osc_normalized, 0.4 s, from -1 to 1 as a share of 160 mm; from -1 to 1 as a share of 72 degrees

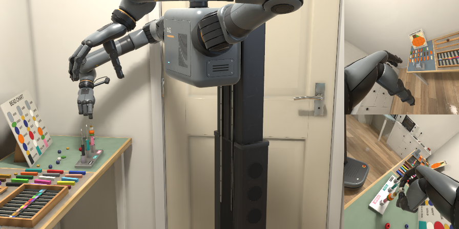R 333 -507 164, 0 6 -100, 38 92 6, 4, tips 17 30 107, 25 57 109, 6 44 65, -13 41 58. L 464 274 471, 6 -1 -100, -100 0 -6, 96, tips 17 13 122, 29 -106 123, 6 -107 125, -18 -107 121. Base. Camera 723 1416 639, -36 -90 -23, -93 38 -2

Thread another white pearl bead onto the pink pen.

[0.004, 0.008, -0.062, 0.000, 0.000, 0.000, 1.00, 0.000, 0.000, 0.000, 0.000, 0.000, 0.000, 0.000, 0.000, 0.000, 0.000, 0.000, 0.000, 0.000, 0.000, 0.000, 0.000, 0.000, 0.000, -1.00, 0.000, 0.000, 0.000, 0.000, 0.000, 0.000, 0.000, 0.000, 0.000, 0.000, 0.000, 0.000, 0.000, 0.000, 0.000]
